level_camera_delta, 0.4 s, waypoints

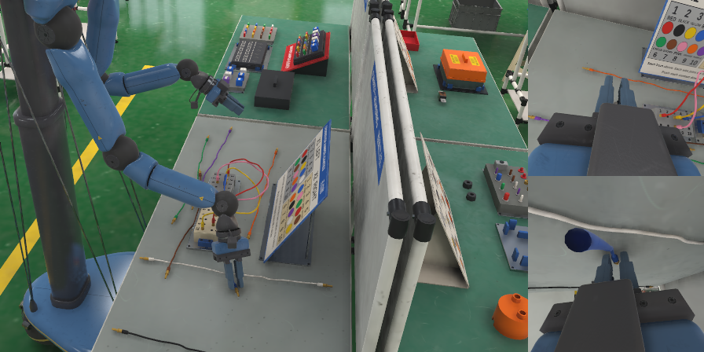R -10 1170 1186, 18 85 -49, 94 0 34, 15. L -30 971 1837, 81 58 -9, -11 0 -99, 12. Base. Camera 1189, 3 56 83, 100 -6 0

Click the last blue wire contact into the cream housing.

R500500500500500500485 L500500500 B500500500
